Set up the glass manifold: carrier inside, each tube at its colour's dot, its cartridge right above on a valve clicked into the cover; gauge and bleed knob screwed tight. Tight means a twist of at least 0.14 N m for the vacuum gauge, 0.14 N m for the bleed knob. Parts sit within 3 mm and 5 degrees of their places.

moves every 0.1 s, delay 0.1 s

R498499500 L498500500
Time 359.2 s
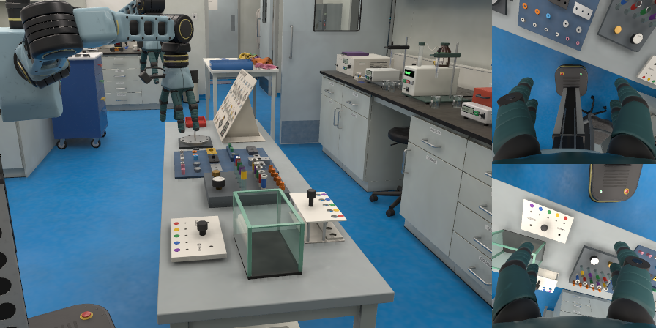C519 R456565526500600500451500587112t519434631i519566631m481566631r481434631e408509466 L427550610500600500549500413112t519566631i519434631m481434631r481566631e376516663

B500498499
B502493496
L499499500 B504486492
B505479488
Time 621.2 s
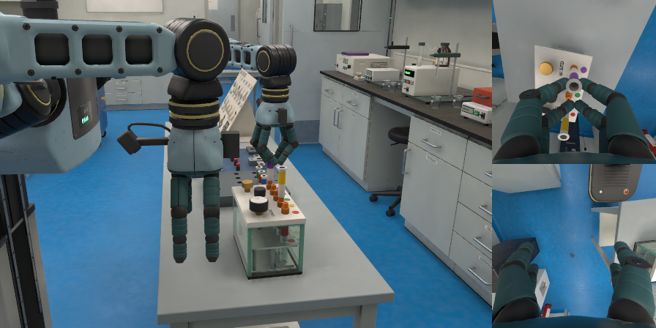C519 R483565380500600500493500600112t519434631i519566631m481566631r481434631e414509347 L514581498500600500594500535010t519513631i519487631m481494628r481508628e466525557

Lt500508500i500493500m500490501r500508501
Lm500489502r500509502
Li500496500m500490502r500508502
hold
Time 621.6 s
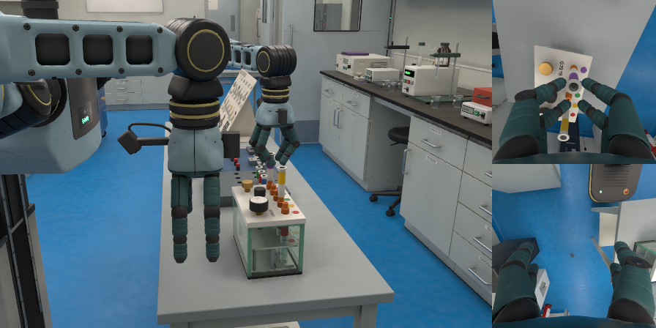C519 R483565380500600500493500600112t519434631i519566631m481566631r481434631e414509347 L514581498500600500594500535023t519520631i519480631m481486629r481515629e466525557

L498496501m500496501r500504501
L498488501
L499477502e499487499
L499466503
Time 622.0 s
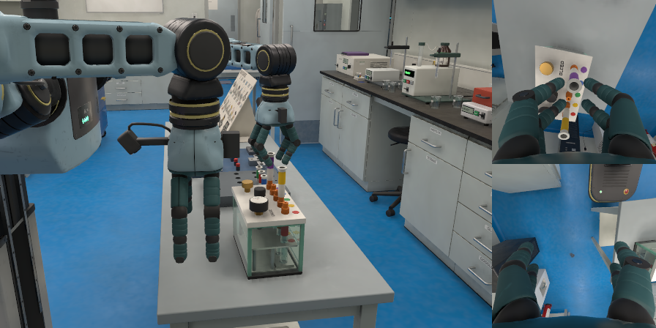C519 R483565380500600500493500600112t519434631i519566631m481566631r481434631e414509347 L514580498500600500594500535026t519521631i519479631m481480631r481520631e466525557

L499465509500498500500
L499474520500497500500
L500490535500494500500
L500508548500492500500
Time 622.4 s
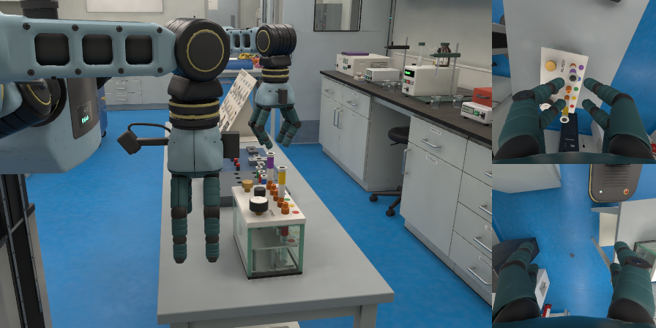C519 R483565379500600500493500600112t519434631i519566631m481566631r481434631e414509347 L514569500501600500593499537026t519521631i519479631m481480631r481521631e465520558

L501523557500489501500
L501532561500487501500e479512535
L501537562500485500500
L500539561500485500500
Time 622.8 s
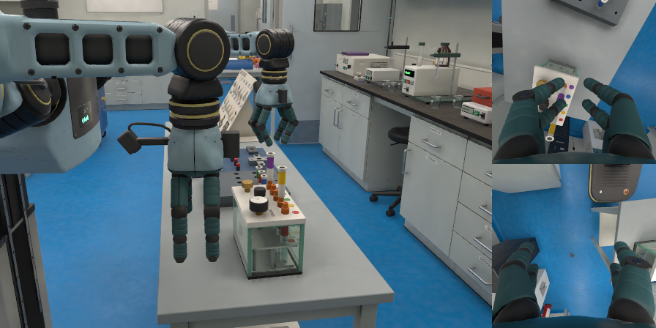C519 R483565380500600500493500600112t519434631i519566631m481566631r481434631e414509347 L515575517500600500588500547026t519521631i519479631m481480631r481521631e459523569

L500539561500484500500
L500539561501484500500
L501541560501485500500
L500543557501486500500
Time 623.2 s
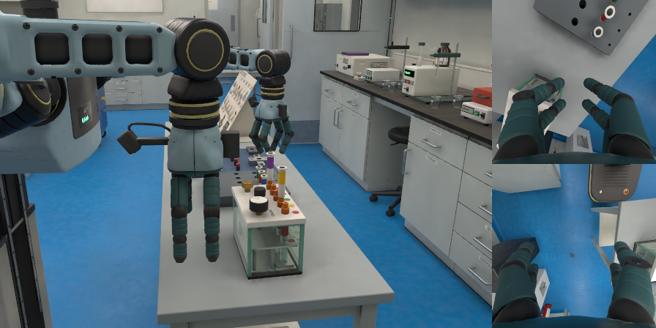C519 R483565380500600500493500600112t519434631i519566631m481566631r481434631e414509347 L515588537500600499578501562026t519521631i519479631m481480631r481521631e451528579

L500542549501488500500
L499539539501491499500
L499532526500494499500e497507503
L499525516500496499500e498505501
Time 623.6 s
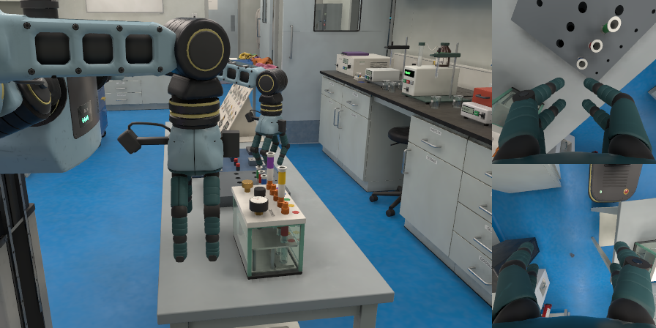C519 R483565380500600500493500600112t519434631i519566631m481566631r481434631e414509347 L515602554499600500569501573026t519521631i519479631m481480631r481521631e446534583

L500517508
L499512504
L499508502
hold
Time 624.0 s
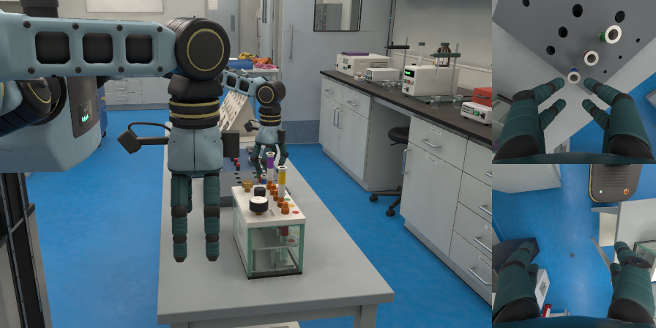C519 R483565380500600500493500600112t519434631i519566631m481566631r481434631e414509347 L515609558500600500566500575026t519521631i519479631m481480631r481521631e445535584

hold
L499499500500499500500
hold
hold
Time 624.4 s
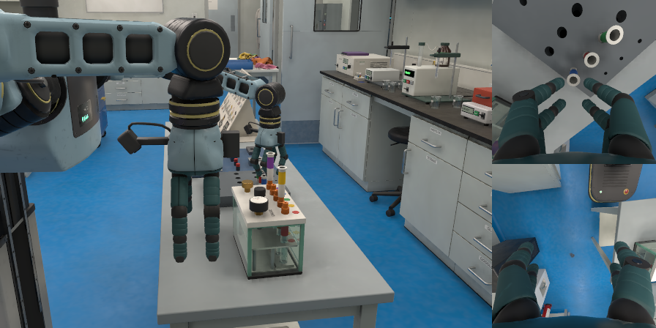C519 R483565380500600500493500600112t519434631i519566631m481566631r481434631e414509347 L515610558500600500566500575026t519521631i519479631m481480631r481521631e445536584

L500504499
L500509499
L499513499
L499514500
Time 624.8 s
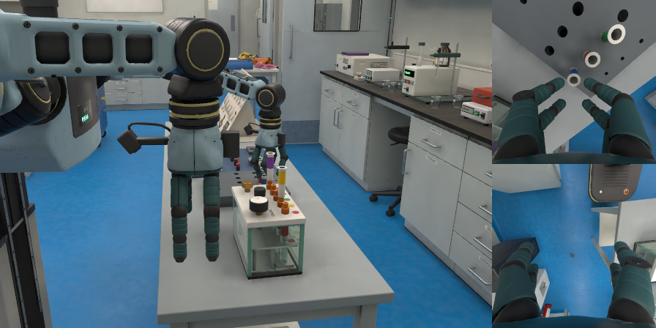C519 R483565380500600500493500600112t519434631i519566631m481566631r481434631e414509347 L515611558500600500565500576026t519521631i519479631m481480631r481521631e446536583

L499512500
L499508500
L499504500
hold
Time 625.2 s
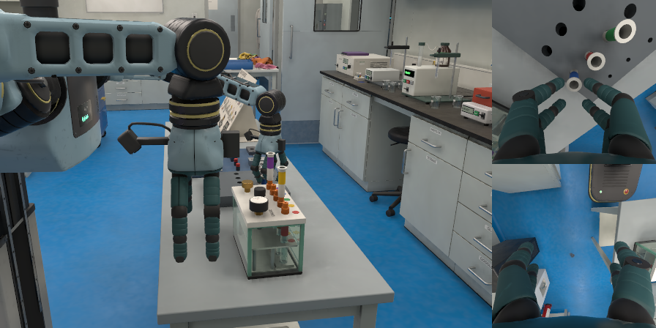C519 R483565380500600500493500600112t519434631i519566631m481566631r481434631e414509347 L515615558500600500565500576026t519521631i519479631m481480631r481521631e446538583

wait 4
L499500500
hold
hold
Lt500495500i500506500m500505500r500495500
hold
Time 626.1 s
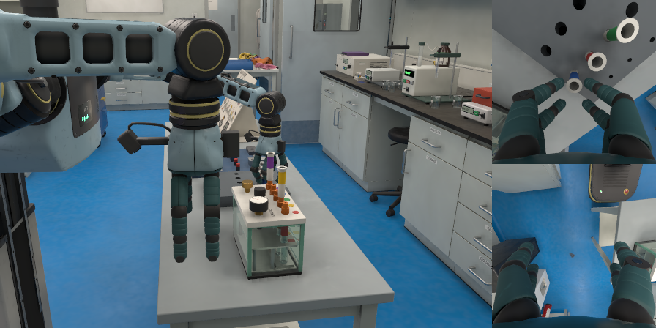C519 R483565380500600500493500600112t519434631i519566631m481566631r481434631e414509347 L515616558500600500565500576026t519521631i519479631m481480631r481521631e446538583

Lt500494500i500506500m500505500r500495500
Lt500494500i500506500m500505500r500495500
Lt500499500i500502500m500501500r500499500
Lt500496498i500507497m500506498r500494498
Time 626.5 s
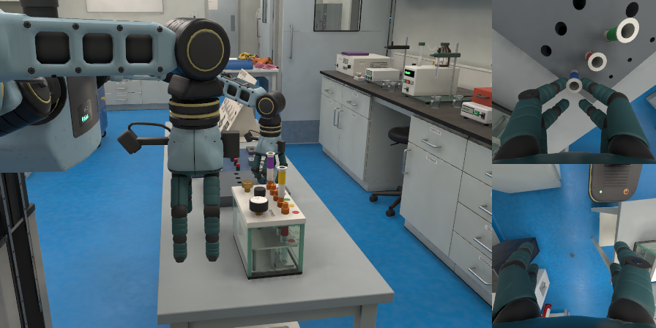C519 R483565380500600500493500600112t519434631i519566631m481566631r481434631e414509347 L515616558500600500565500576012t519514631i519486632m481486631r481515631e446538583

Lt500496498i500508497m500506498r500494498
Lt500497499i500505498m500504499r500496499
L499495500t500497499
L499488500
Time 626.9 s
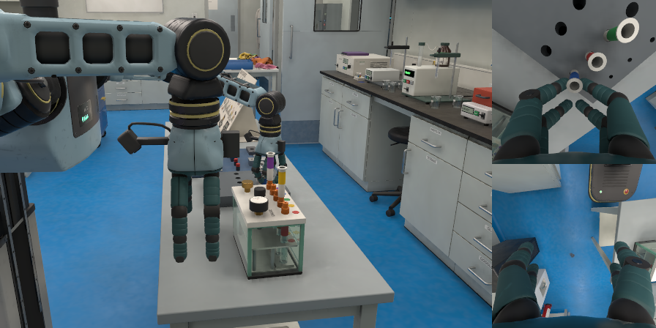C519 R483565380500600500493500600112t519434631i519566631m481566631r481434631e414509347 L515616558500600500565500576011t519514631i519487631m481490630r481510629e446538583

L499475500
L499462499500501500500
L499450493500503500500
L499443482500506500500t500496499i500506498m500502499r500498499
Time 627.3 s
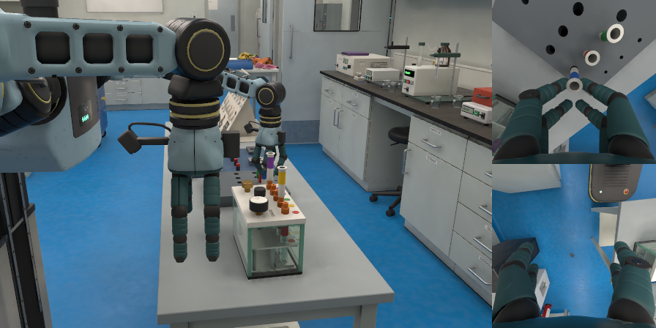C519 R483565380500600500493500600112t519434631i519566631m481566631r481434631e414509347 L515607558500600500566500575011t519514631i519487631m481490630r481510630e445536584

Re500501500 L498441469500509500500t500495499i500507498m500503499r500497499e508478494
L498443458500512500500t500495498i500508497m500503498
L498447449500514501500t500494498i500509497m500503499r500497499
L498450444500516501500i500510497m500503499r500497499
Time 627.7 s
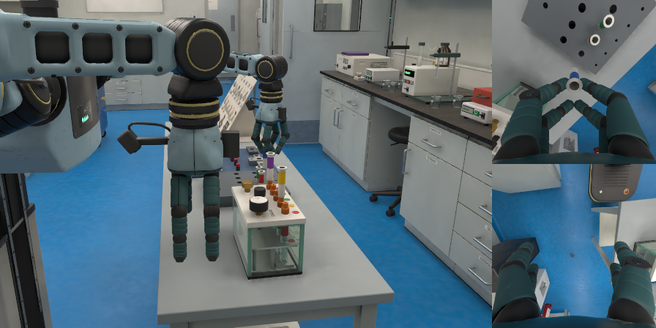C519 R483565380500600500493500600112t519434631i519566631m481566631r481434631e414509347 L515589547501600500573499568010t519513631i519487631m481493628r481508629e446529583

L498453442500517501500i500510496
L497454442500517500500
L497456442500517500500e524481468
L497456441500518500500e523478464
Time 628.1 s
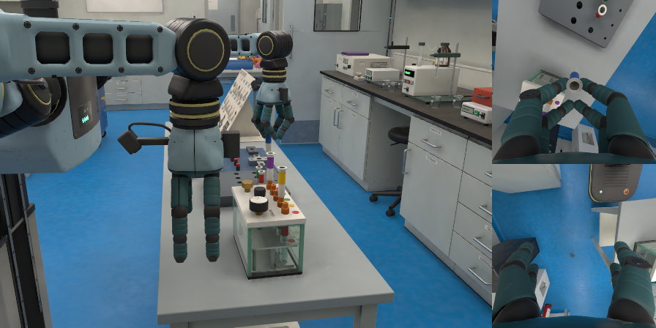C519 R483565380500600500493500600112t519434631i519566631m481566631r481434631e414509347 L516573528500600500585499553009t519513631i519487631m481493628r481507629e454524576

L497458440500518500500e523479460
L497462438499517500500e522481456
L497471438499515500500e520486455
L497483439499514500500e518490454
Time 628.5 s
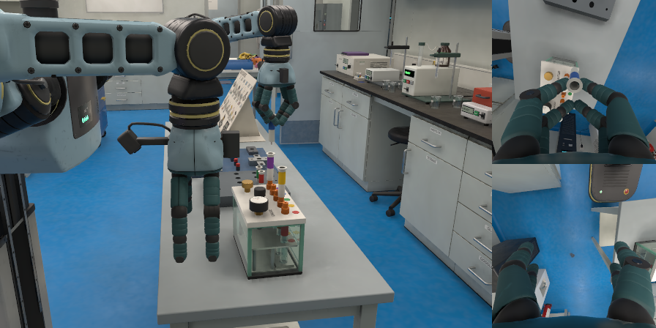C519 R483565380500600500493500600112t519434631i519566631m481566631r481434631e414509347 L516559508500600501594500535009t519513631i519487631m481493628r481507629e461517563

L497502447499512500500
L497524459499510500500
L498539474499508500500
L498545488
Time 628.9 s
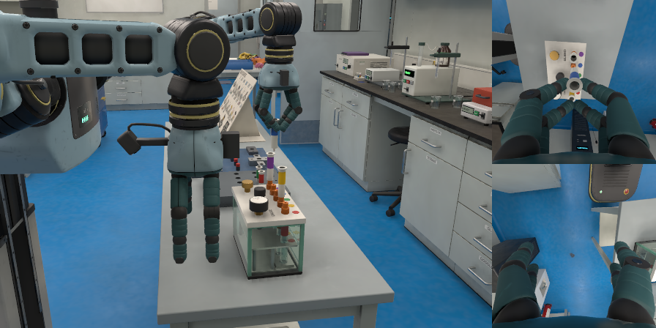C519 R483565379500600500493500600112t519434631i519566631m481566631r481434631e414509347 L515561490499600500598500522009t519513631i519487631m481493628r481507629e467516550

L499539496500503499500
L498530500
L498520501
L498513501
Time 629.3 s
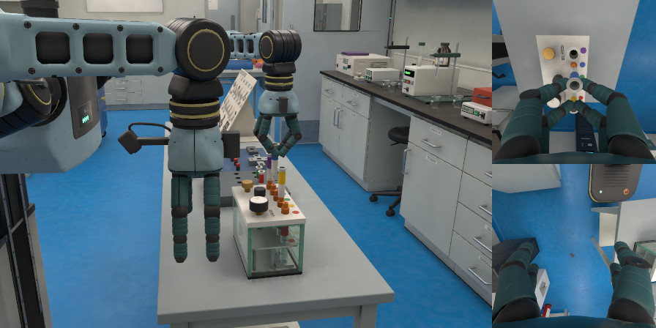C519 R483565380500600500493500600112t519434631i519566631m481566631r481434631e414509347 L515574488500600501598500518009t519513631i519487631m481493628r481507629e468522549

L499508501
L499504501499500500500
hold
hold
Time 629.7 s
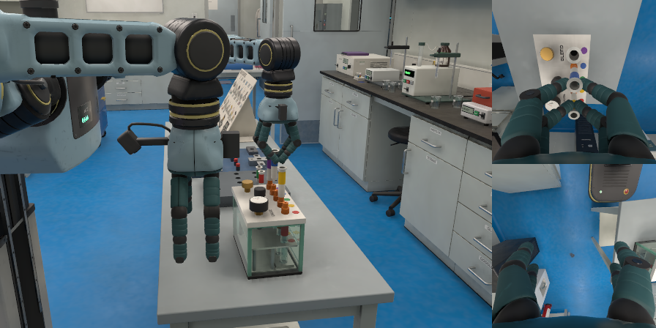C519 R483565380500600500493500600112t519434631i519566631m481566631r481434631e414509347 L515577488500600500598500518009t519513631i519488631m481493628r481507629e469524549

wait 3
L499500502
Le500496499
hold
hold
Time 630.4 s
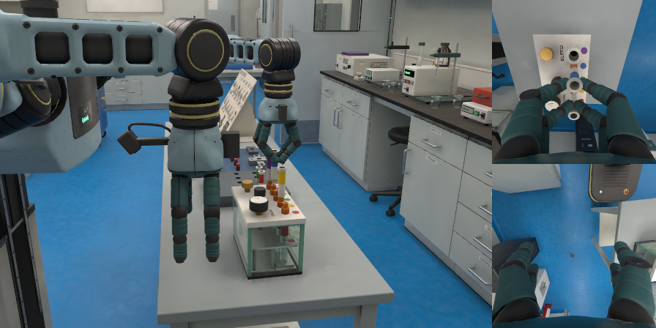C519 R483565380500600500493500600112t519434631i519566631m481566631r481434631e414509347 L515577488500600500598500518009t519513631i519488631m481493628r481507629e468524549

hold
hold
L498500501
L498502501
hold
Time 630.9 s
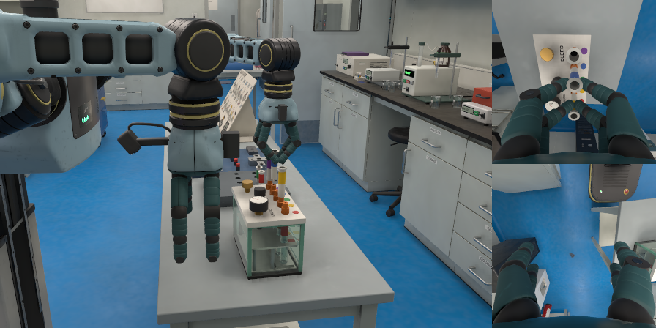C519 R483565380500600500493500600112t519434631i519566631m481566631r481434631e414509347 L515577488500600500598500518009t519513631i519488631m481493628r481507629e468523549

L498502500
hold
hold
hold
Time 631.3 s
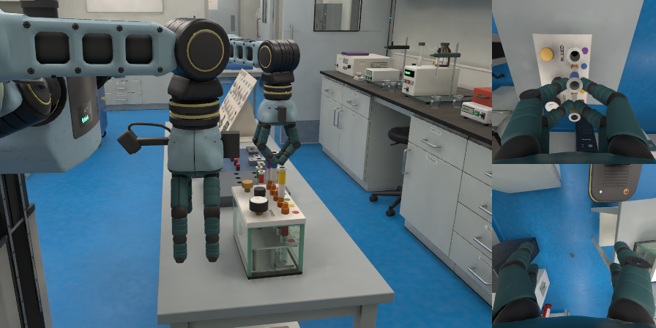C519 R483565380500600500493500600112t519434631i519566631m481566631r481434631e414509347 L515578488500600500598500518009t519513631i519488631m481493628r481507629e468523550

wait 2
L499501501
L499502501
L499503501
L499503501
L499504501
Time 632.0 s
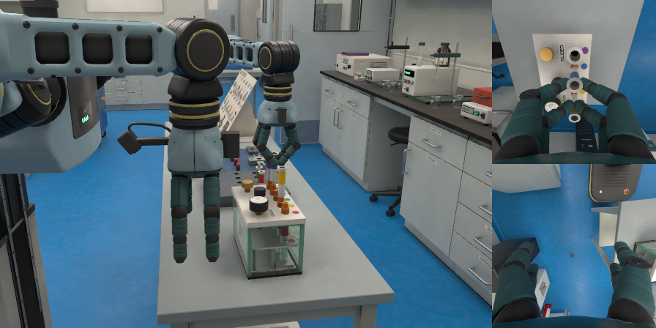C519 R483565380500600500493500600112t519434631i519566631m481566631r481434631e414509347 L515578488500600500598500518009t519513631i519488631m481493628r481507629e468523549

L498506501
L498506501
L498505501
hold
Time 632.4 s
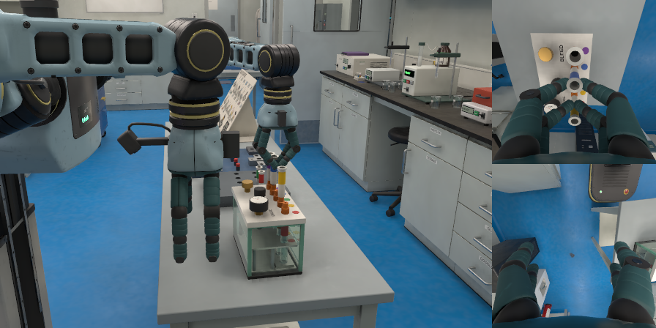C519 R483565380500600500493500600112t519434631i519566631m481566631r481434631e414509347 L515580488500600500598500518009t519513631i519488631m481493628r481507629e469524550

L499501501
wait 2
Lt500497499i500505498m500501499r500499499
Lt500499500i500499500m500499500r500499500
Lt500502500i500498500m500498500r500502500
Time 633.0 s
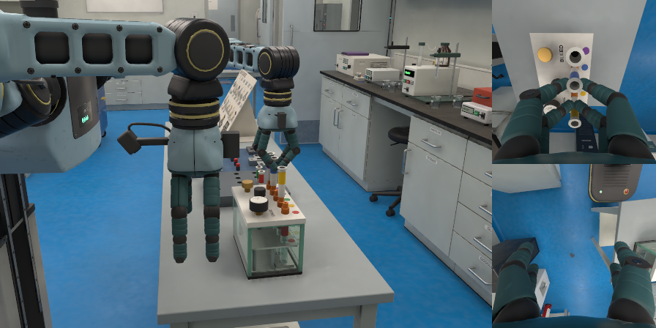C519 R483565380500600500493500600112t519434631i519566631m481566631r481434631e414509347 L515581488500600500598500518010t519513631i519487631m481493628r481507629e469525550

Lt500505500i500496500m500496500r500505500
Lt500508500i500493500m500491501r500510501
Lt500506500m500490502r500510502
Lt500503500i500496500m500491502r500508502
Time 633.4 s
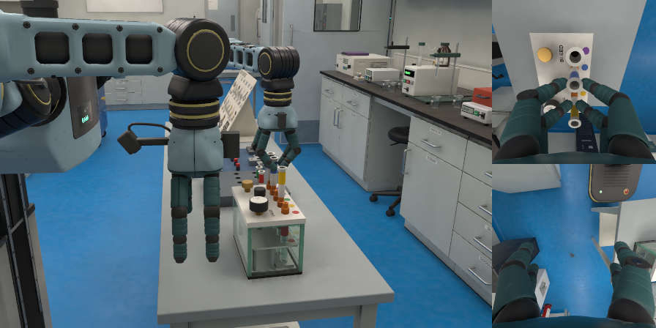C519 R483565380500600500493500600112t519434631i519566631m481566631r481434631e414509347 L515581488500600500598500518019t519518631i519483631m481489629r481512629e469525549

Lr500505501
L499496502m500496501r500503501
L499489502
L499479502r500502500
